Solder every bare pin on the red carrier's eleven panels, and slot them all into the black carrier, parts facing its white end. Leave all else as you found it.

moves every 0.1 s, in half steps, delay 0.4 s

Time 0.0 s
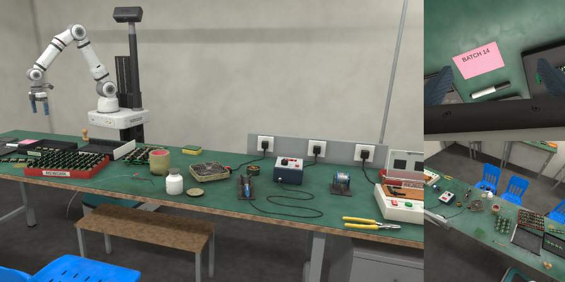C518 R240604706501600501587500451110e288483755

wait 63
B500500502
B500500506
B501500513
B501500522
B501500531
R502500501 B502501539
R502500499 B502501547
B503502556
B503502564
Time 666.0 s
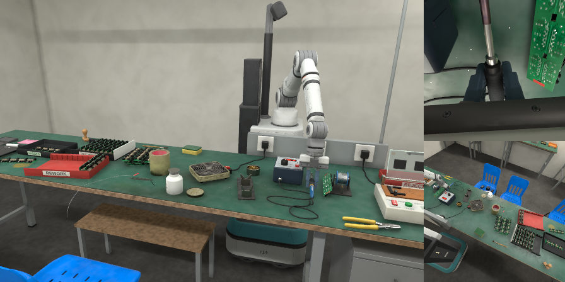C518 R604642533494598480595500470019e609520611

hold
hold
hold
hold
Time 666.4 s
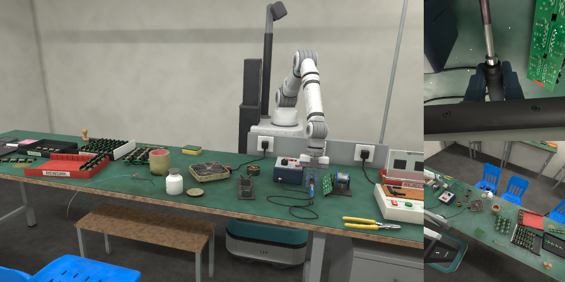C518 R604642533494598480595500470019e609520611

hold
hold
R496490478496512501500
R490480454491524504500
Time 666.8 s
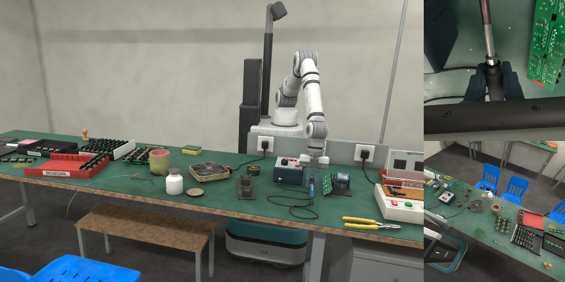C518 R604642533494598480595500470019e609520611

R487476440488532507500
R488474439488534507500
R488472439488534507500
R487474440488532507500
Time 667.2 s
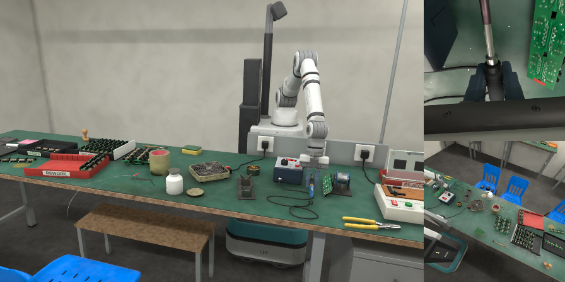C518 R604641531493598479594500467019e609520611

R494478446488534507500
R502484455490534508500
R512490466492534508500
R520494474492534508500
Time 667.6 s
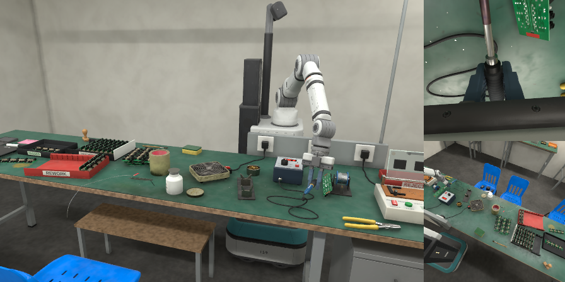C518 R601636518482595475584501445019e611525608

R524500480493534509500
R527504485494532507500
R519512491496522505500
R512516495498510501500
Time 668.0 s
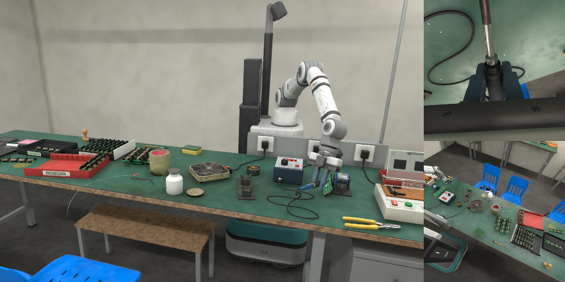C518 R602633508471592474567500426019e615532604

R504518499
R500512500500500500500
R500506500
R500502500
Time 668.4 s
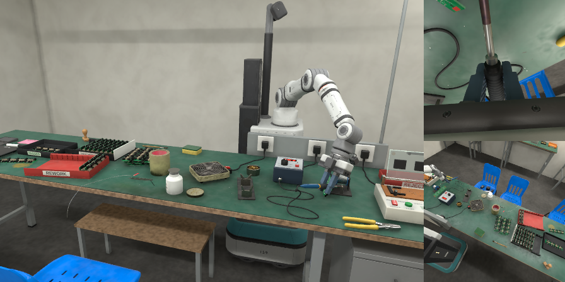C518 R607634505461589478549500413019e620540601

hold
hold
hold
hold
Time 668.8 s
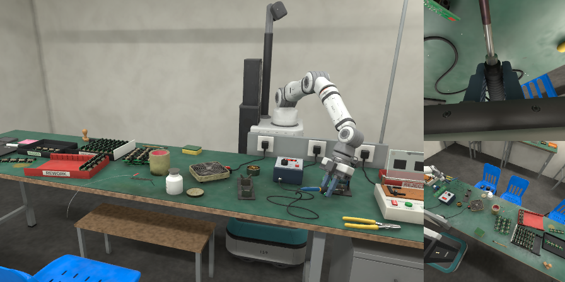C518 R607636505461589478548500412019e621543601

hold
hold
hold
hold
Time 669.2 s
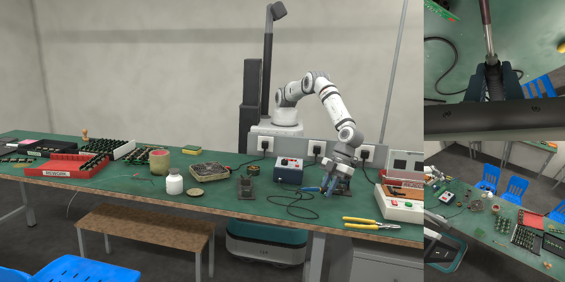C518 R607637505461589478548500412019e621543601

hold
hold
hold
hold
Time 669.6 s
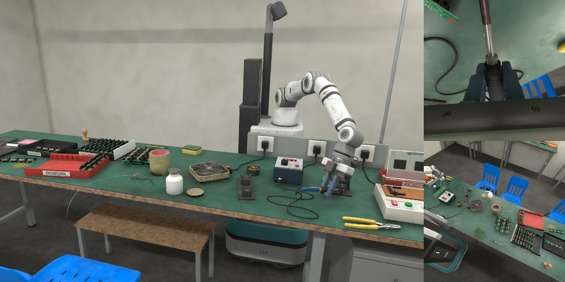C518 R607637505461589478548500412019e621543601

hold
hold
hold
hold
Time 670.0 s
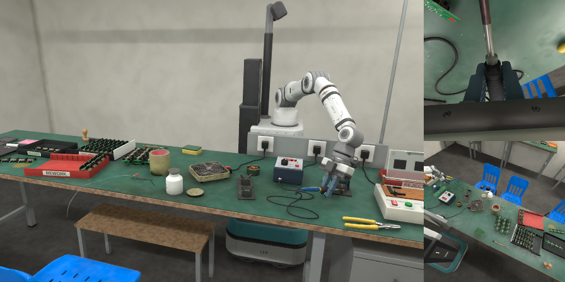C518 R607637505461589478548500412019e621543601

hold
hold
hold
R489482493499484502500
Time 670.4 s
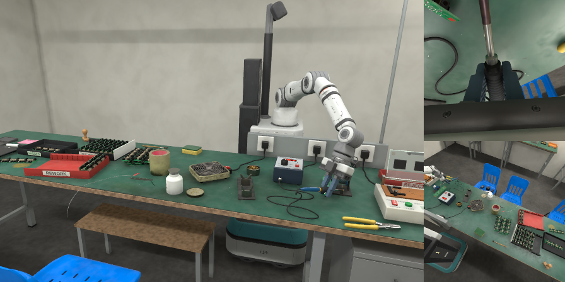C518 R607637505461589478548500412019e621543601

R480466490499468502500
R470472510498462501500
R470496541498464499500
R481524563500464500500
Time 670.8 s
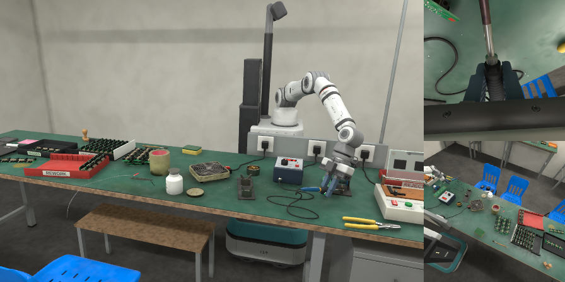C518 R607637505461589478548500412019e621543601

R497542570500466500500
R509542544502478501500
R513530512
R511520497
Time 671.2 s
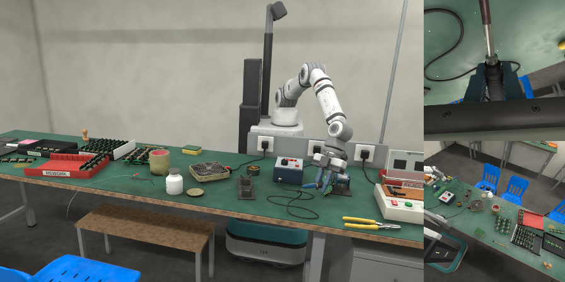C518 R602633508467589468569499427019e616531605

R507514496
hold
hold
hold
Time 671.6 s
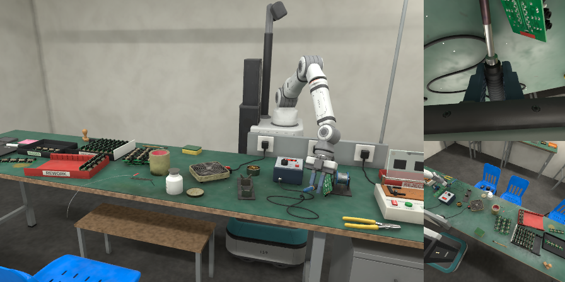C518 R602641517473589464580500440019e615526607

hold
hold
hold
hold
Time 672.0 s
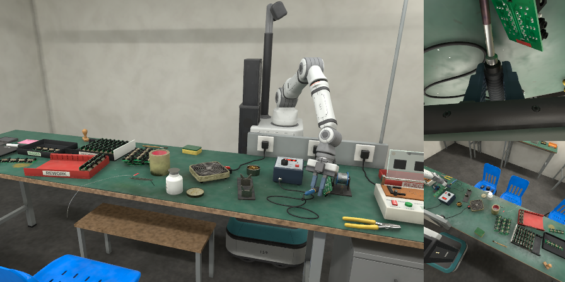C518 R603642517473589464580500440019e615528607

hold
hold
hold
hold
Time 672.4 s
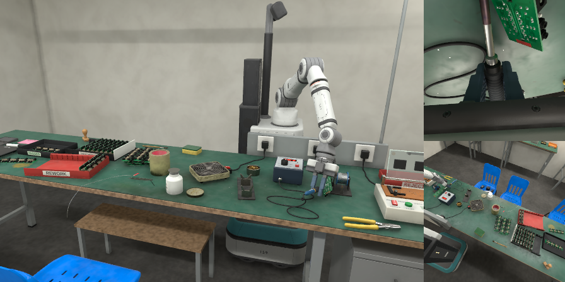C518 R603642517473589464580500440019e615528607

hold
hold
hold
hold
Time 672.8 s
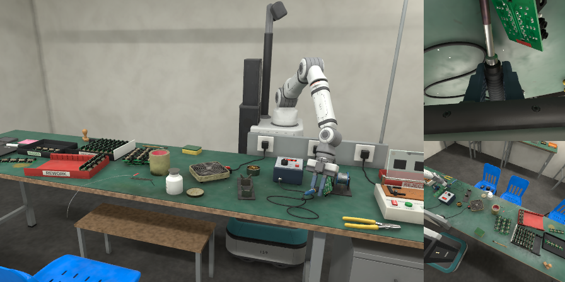C518 R603642517473589464580500440019e615528607

hold
hold
hold
hold
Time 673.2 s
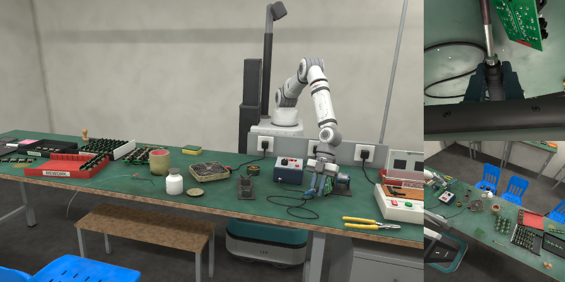C518 R603642517473589464580500440019e615528607

hold
hold
hold
hold
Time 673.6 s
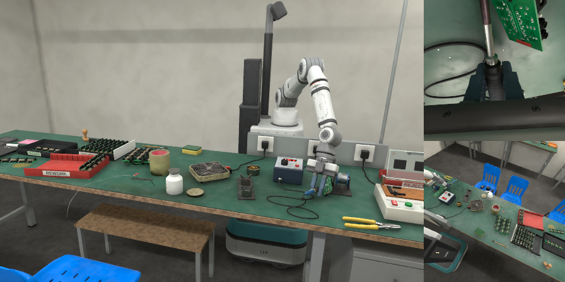C518 R603642517473589464580500440019e615528607

hold
hold
hold
hold
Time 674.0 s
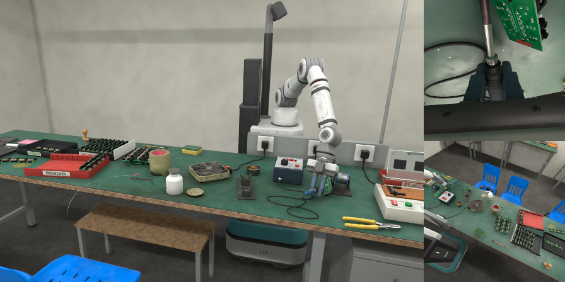C518 R603642517473589464580500440019e615528607

hold
hold
R500498500498500499500
R495488509501496498500
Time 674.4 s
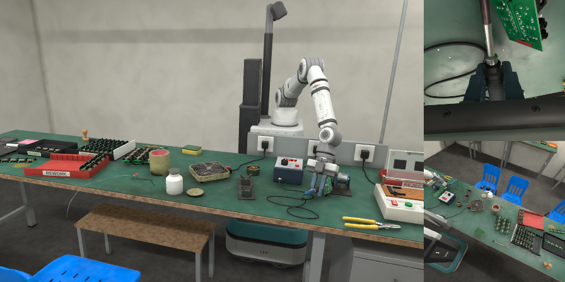C518 R603642517473589464580500440019e615528607

R490478520505490497500
R493484531512482495500
R503500540517476492500
R509508544519472491500
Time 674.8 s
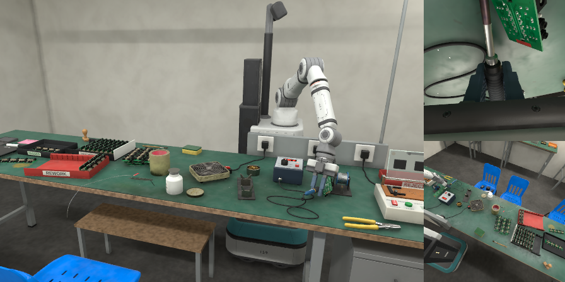C518 R603642517473589464580500440019e615528607

R508510546520470489500
R507508543519472491500
R508506538517476492500
R506502522510486494500
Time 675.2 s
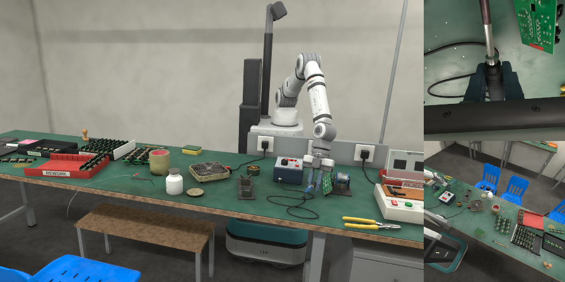C518 R603640523481593468587501450019e612522610

hold
R499500502
hold
hold
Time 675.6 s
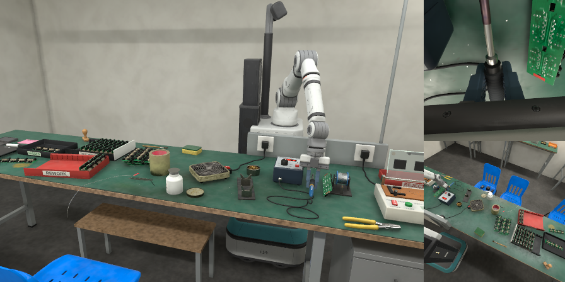C518 R604642532493597478595500468019e609520611

hold
hold
hold
hold
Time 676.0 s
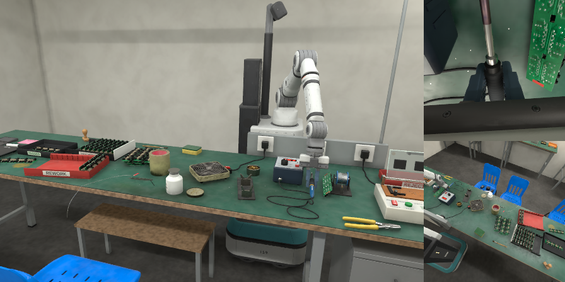C518 R604642533494598480595499470019e609520611

hold
hold
hold
hold
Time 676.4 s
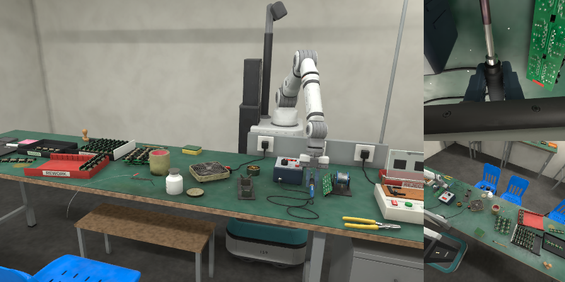C518 R604642533494598480595499470019e609520611

hold
R500500500500498500500
hold
R500500500500500500500
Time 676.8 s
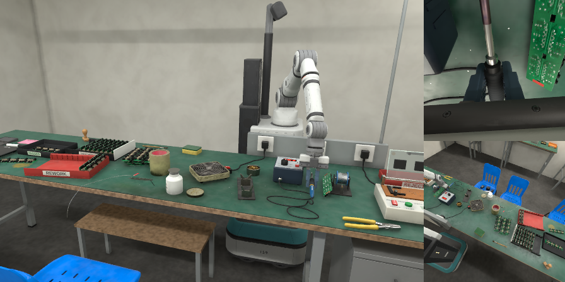C518 R604642533494598480595499470019e609520611

hold
hold
hold
hold
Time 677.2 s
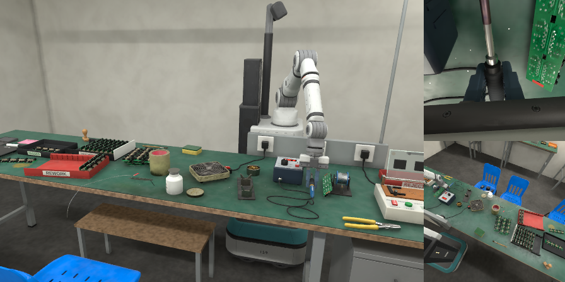C518 R604642533494598480596499471019e609520611

hold
hold
R496468493
R490436483
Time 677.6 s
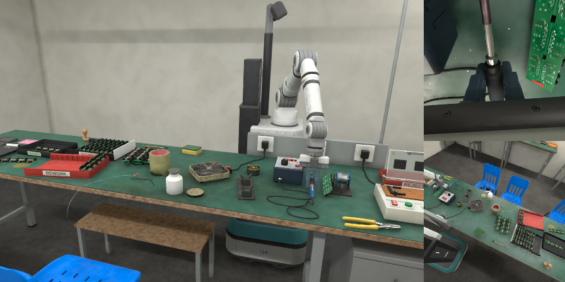C518 R604642533494598480596499471019e609520611

R481412478
R467412478500498500500
R436434482499494502500
R407466493499490502500
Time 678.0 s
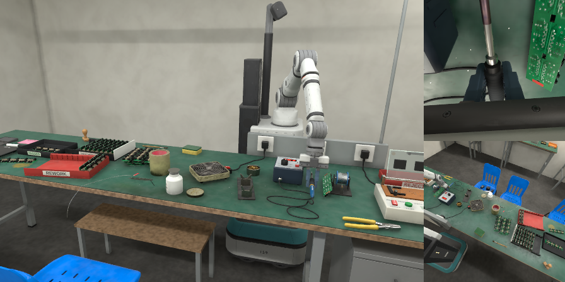C518 R604640532494598480596500471019e609519612

R393486497500488500500
R390494501500488500500
R390498501499490502500
R391502503499490502500
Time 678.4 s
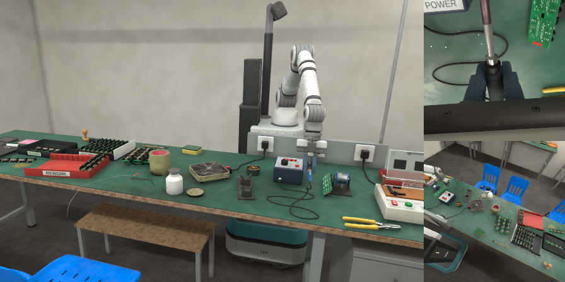C518 R596623528494598480596500473019e605513616

R392508508500488500500
R393516512500488500500
R396528517499488502500
R402536518499490502500
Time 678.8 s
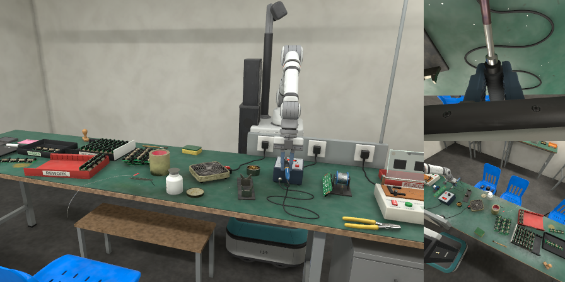C518 R573622527496598479598500481019e593515617

R423546516499492502500
R450554509500494500500
R476554504
R494548500
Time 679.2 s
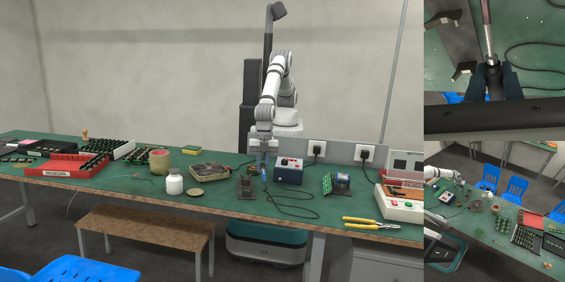C518 R551625530498598479600500490019e580521617

R500536500
R502524501
R502512501
R502504501
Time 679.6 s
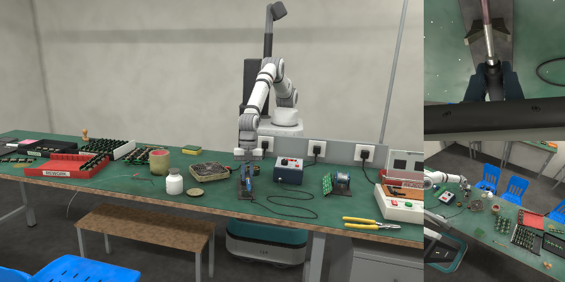C518 R538636532499598479600499495019e572529615

hold
hold
hold
hold
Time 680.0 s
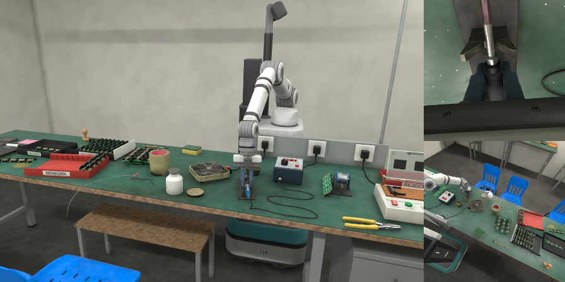C518 R538642532499598479600500495019e572532613

hold
hold
hold
hold
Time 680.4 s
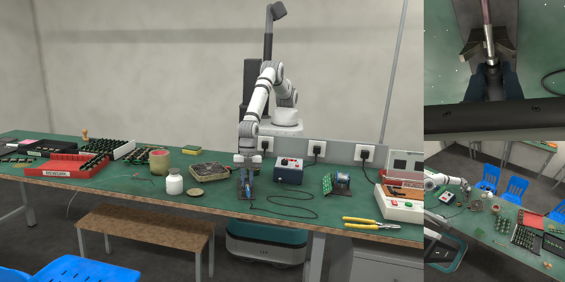C518 R539642532499598479600500495019e572532613

hold
hold
R500500500500500500515
hold
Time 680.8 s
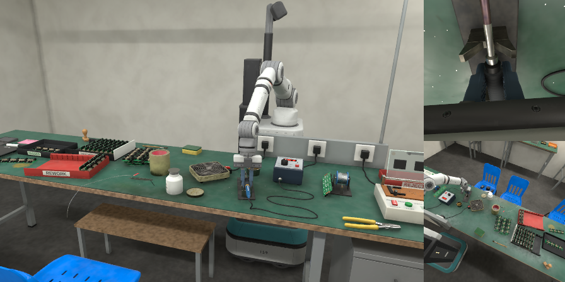C518 R539642532499598479600500495019e572532613

hold
hold
hold
hold
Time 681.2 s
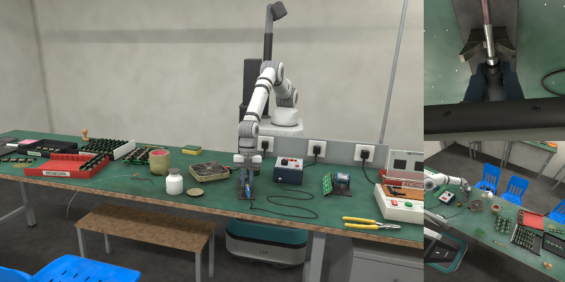C518 R539642532499598479600500495019e572532613

R499486502
R500460508
R512434516499500502500
R536424520503502505500
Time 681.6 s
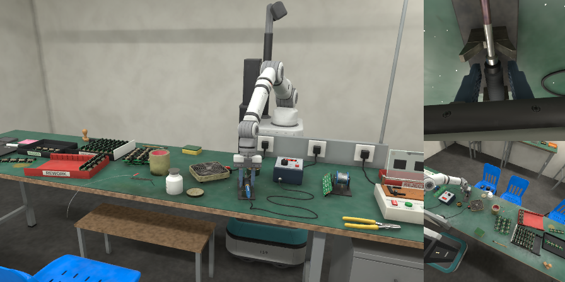C518 R539642532499598479600500495034e572532613

R561430521504504507490
R580446518505506512500
R593460517507506512500
R599468517509506513500
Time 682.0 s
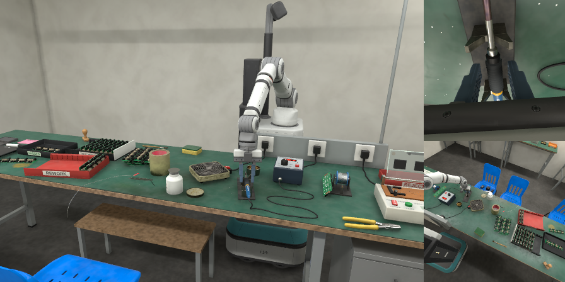C518 R539634533499598479600500495034e573526616

R599474517508506515500
R599480519508508515500
R600488519510508515500
R600496519510510515500
